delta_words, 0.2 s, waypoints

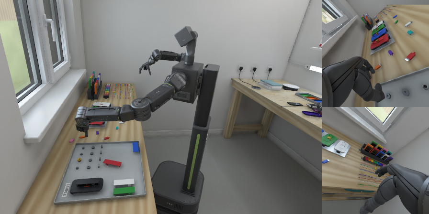R -105 442 1672, 0 100 1, -94 0 33, 81, tips 13 -11 103, 20 90 104, 5 89 105, -8 34 55, -18 33 50. L -387 638 935, 0 100 0, 48 0 -88, 19, tips 14 -18 91, 14 -61 92, 5 -37 62, -8 -34 55, -18 -33 50. Base. Camera 1525, 3 42 91, 100 -8 0

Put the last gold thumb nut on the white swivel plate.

R right 0 close 1t500500500m500500500r500500499l500500499 L right 1 down 1 near 55 ccw 18 open 1t500500500m500500500r500500500l500500500 B500500500
